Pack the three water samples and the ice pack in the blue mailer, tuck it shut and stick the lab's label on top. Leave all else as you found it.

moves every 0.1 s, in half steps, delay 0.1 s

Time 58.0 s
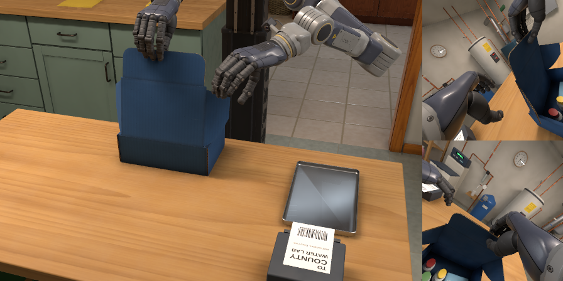C530 R469590507489593464474462411007t515537623i521559625m504559625r488561622l472563610e410562581 L509603481456587476573550546058t515490624i521417625m504417625r487416622l473414609e607605546

Ri500501500
hold
Rt500505500i500495500r500495500l500495500
Rt500506500r500494500l500494500
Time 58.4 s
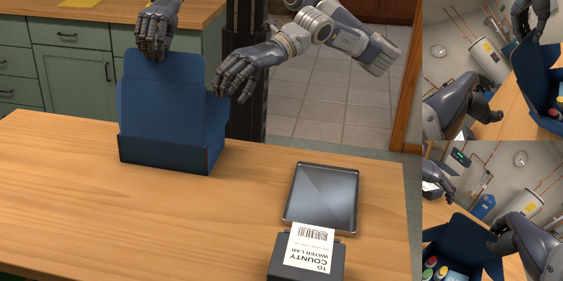C530 R469590507489593464474462411013t515533625i521561625m504561625r488561622l472563610e410562581 L509603481456587476573550546058t515490624i521417625m504417625r487416622l473414609e607605546

Rt500506500i500495500r500499499l500494500
Rt500506500i500494500l500493500
Rt500505500i500494500l500499499
Rt501503499i500497499m500499500r500501500l501498499
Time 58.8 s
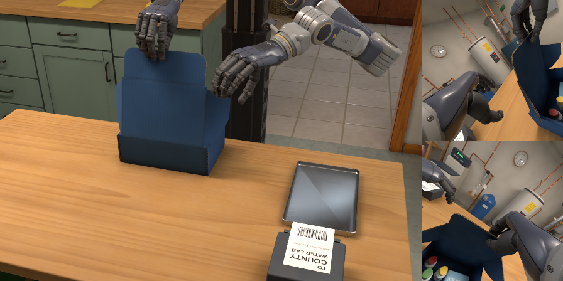C530 R469590507489593464474462411003t515540625i521556626m504561625r487559621l472556610e410562581 L509603481456587476573550546058t515490624i521417625m504417625r487416622l473414609e607605546

Rt501508496i499496497m500498499
Rt502513494i499494496m500497499r500499500
R500500504498500501500i499493497m500497499l500499500
R502504510486500503500i500492497
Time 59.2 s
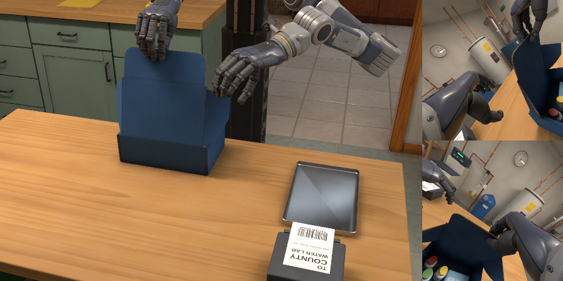C530 R469590507489593464474462411000t515542624i521555625m504559624r487559621l472556609e410562581 L509603481456587476573550546058t515490624i521417625m504417625r487416622l473414609e607605546

R505506517474500506500t501511496r500499500
R504508520469500508500l500497499
R503510518467500509500
R504514516467502509500r500499500e502508495
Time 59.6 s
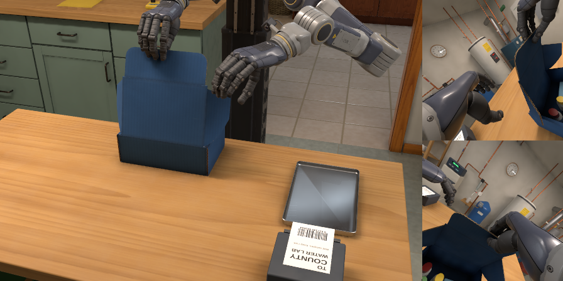C530 R470592509484583447477445420000t515542623i522555625m504557624r487558621l472557610e409565582 L509603481456587476573550546058t515490624i521417625m504417625r487416622l473414609e607605546

R503516514469502508500e509508490
R503518512469500508500
R502522510469500508500
R501526508469502508500
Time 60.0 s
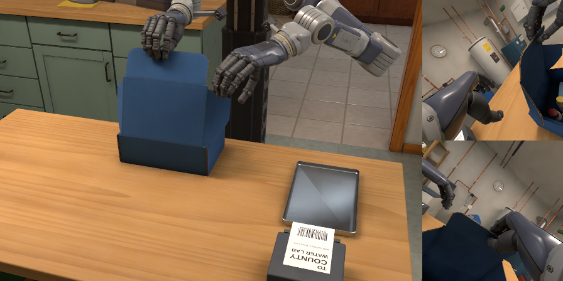C530 R471593512479566428482425436000t515542623i522555625m504558624r487558621l471559610e410568580 L509603481456587476573550546058t515490624i521417625m504417625r487416622l473414609e607605546

R500530506469502508500m500499499r500498499l502494499
R499534503469502508500e519526477
R498536501471502507500e523532478
R499536498471500507500e517550484 Le497504497
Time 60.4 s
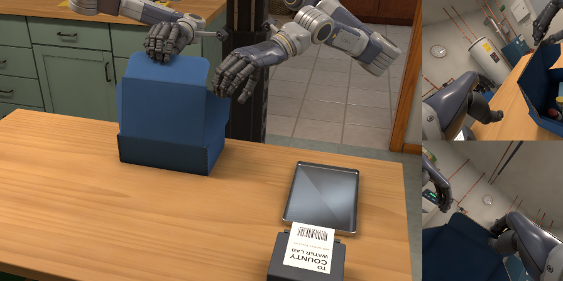C530 R471597513475545414488411457000t515543623i522556625m504558624r487558621l472557610e414574575 L509603481456587476573550546058t515490624i521417625m504417625r487416622l473414609e607605546

R499538498469500508500e512566493 Le501494497
R497540497469500508500e512568497
R499542496473502509500e511564500
R499528496483502507500e508546503
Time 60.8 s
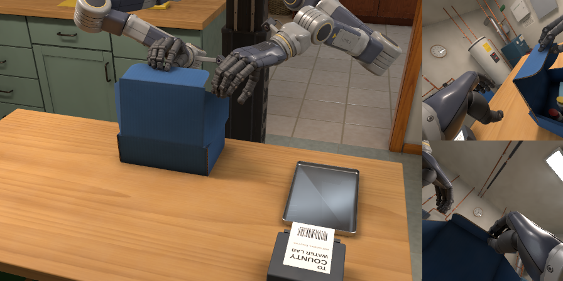C530 R471604513473522406494403479000t515543623i522556625m504558624r487557621l473554609e417588574 L508603481456587476573550546058t515490624i521417625m504417625r487416622l473414609e607604546

Rt501510497m500498500l499500500e503520503
hold
hold
R499504498
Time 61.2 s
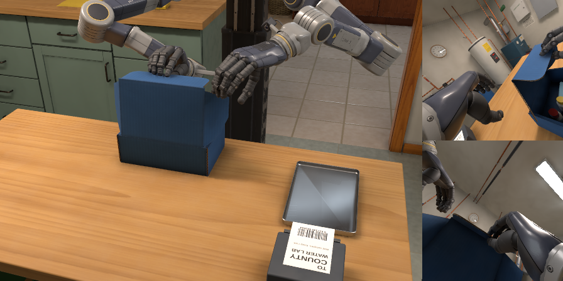C530 R471606512472517405495401484000t515542624i522556626m504558624r487557621l472554609e417590575 L509603481456587476573550546058t515490624i521417625m504417625r487416622l473414609e607604546

Re488528518
Re479558539
Re478568548
Re484572552
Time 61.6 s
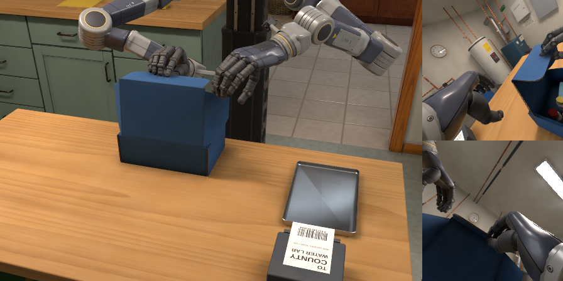C530 R471606512472517405495401484000t515542624i522556626m504557624r487557621l472554609e414600581 L509603481456587476573550546058t515490624i521417625m504417625r487416622l473414609e607604546

Re490574556
Re497572557
Re506572558
Ri498490497m500498499l501500500e513570559
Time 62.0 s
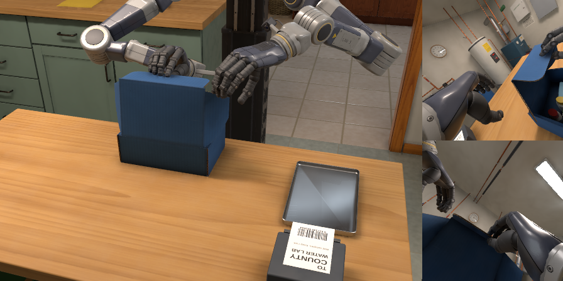C530 R471606512472517405495401484000t515542624i522556626m504557624r487557621l472554609e414616594 L509603481456587476573550546058t515490624i521417625m504417625r487416622l473414609e607604546

Re520568561
Re526566561
Re535564559
Re542560561
